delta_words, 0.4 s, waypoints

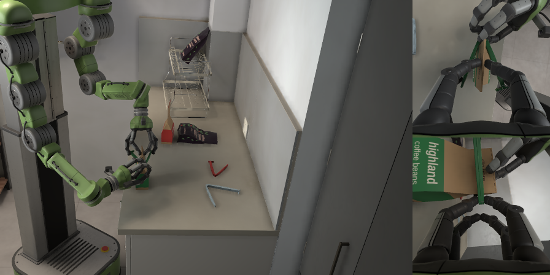R -161 952 1417, 69 -4 72, -1 -100 -5, 5, tips 18 -10 147, 18 11 147, -18 4 144, -18 -9 144. L -185 935 1501, 11 87 -48, -98 1 -21, 3, tips 17 12 146, 18 -7 146, -18 -46 146, -18 54 147. Base. Camera 1086, 4 49 87, 100 -9 0

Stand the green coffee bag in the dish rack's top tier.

R right 0 close 5t500507497i501490496m500495498r500505498 L right 1 away 1 tipnear 1 close 3t505493501i500496500m500524498r500472499 B500500500
